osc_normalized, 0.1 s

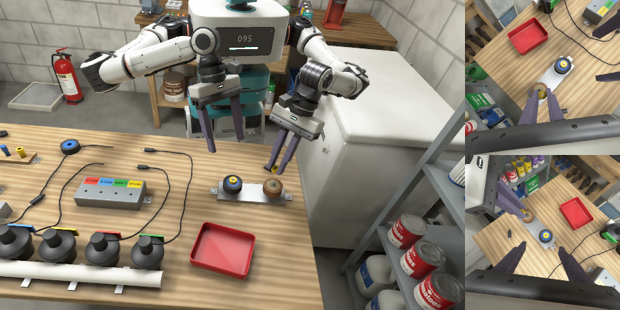R 479 -126 156, 36 17 -92, 41 -91 0, 85. L 552 2 107, 20 -28 -94, -82 -57 0, 21. Base. Camera 1045 -279 647, -70 22 -68, 23 97 7

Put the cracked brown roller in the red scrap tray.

[0.000, 0.000, 0.000, 0.000, 0.000, 0.000, -0.33, -0.133, 0.034, 0.003, 0.000, 0.000, 0.000, 1.00, 0.000, 0.000, 0.000]
